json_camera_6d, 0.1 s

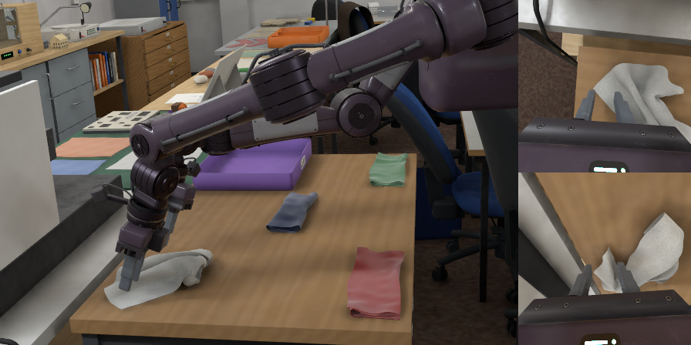R -214 128 1522, -28 95 11, 90 30 -31, 42. L -235 193 1376, -27 90 34, 20 -30 93, 32. Base. Camera 618, -7 -95 -29
{"right": {"position": [-0.214, 0.128, 1.522], "rotation": [0.332, -0.009, 0.943, 0.900, 0.301, -0.314], "gripper": 0.042}, "left": {"position": [-0.235, 0.193, 1.376], "rotation": [-0.942, -0.320, 0.099, 0.199, -0.297, 0.934], "gripper": 0.032}, "base": [0.000, 0.000, 0.000]}

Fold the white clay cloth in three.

{"right": {"position": [-0.217, 0.136, 1.523], "rotation": [0.335, -0.026, 0.942, 0.904, 0.291, -0.314], "gripper": 0.042}, "left": {"position": [-0.237, 0.199, 1.379], "rotation": [-0.942, -0.319, 0.101, 0.200, -0.297, 0.934], "gripper": 0.032}, "base": [0.000, 0.000, 0.000]}
